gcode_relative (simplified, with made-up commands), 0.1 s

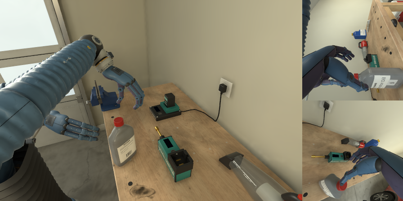R 722 -186 293, 3 -1 -100, 75 -66 3, 71, tips 15 -2 142, 23 85 142, 6 85 142, -11 86 137. L 559 -222 220, 78 6 -62, -36 86 -36, 100, tips 15 16 142, 23 -99 143, 6 -99 142, -10 -99 137. Camera 640 -740 636, 26 81 -53, 94 -34 -5

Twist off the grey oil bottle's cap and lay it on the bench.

T1 G91 G1 X-14.4 Y-2.5 Z-8.8 A1.1 B1.5 C0.3 S71.6
T2 G91 G1 X6.2 Y-5.1 Z-17.1 A4.6 B-1.1 C-2.5 S99.9
